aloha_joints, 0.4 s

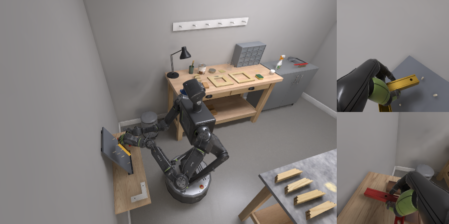R joints 30 2 -21 88 -35 -100 114, 581 -233 60, 55 -4 -83, -8 -100 0, 7, tips 16 31 124, 17 60 126, 6 45 63, -10 43 56, -22 41 51. L joints 61 36 -57 113 9 -45 48, 594 39 324, 74 -29 -61, -49 39 -78, 11, tips 16 -29 124, 16 -64 125, 7 -45 63, -10 -43 56, -22 -42 51. Torso joints 378. Base. Camera 484 805 1227, -22 -72 -66, -96 29 0
[1.072, 0.628, -0.988, 1.977, 0.158, -0.788, 0.843, 0.11, 0.016, -0.029, 0.124, 0.016, -0.064, 0.125, 0.007, -0.045, 0.063, -0.010, -0.043, 0.056, -0.022, -0.042, 0.051, 0.521, 0.040, -0.368, 1.535, -0.611, -1.751, 1.986, 0.07, 0.016, 0.031, 0.124, 0.017, 0.060, 0.126, 0.006, 0.045, 0.063, -0.010, 0.043, 0.056, -0.022, 0.041, 0.051, 0.378, 0.000, 0.000, 0.000]

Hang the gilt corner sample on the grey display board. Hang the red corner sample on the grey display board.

[1.389, 0.644, -1.247, 1.743, 0.607, -0.458, 0.508, 0.00, 0.016, -0.043, 0.120, 0.017, -0.050, 0.121, 0.007, -0.045, 0.063, -0.010, -0.043, 0.055, -0.022, -0.042, 0.051, 0.521, 0.040, -0.368, 1.537, -0.610, -1.752, 1.985, 0.00, 0.017, 0.046, 0.119, 0.018, 0.045, 0.121, 0.006, 0.045, 0.062, -0.011, 0.042, 0.056, -0.021, 0.041, 0.051, 0.378, 0.000, 0.000, 0.000]
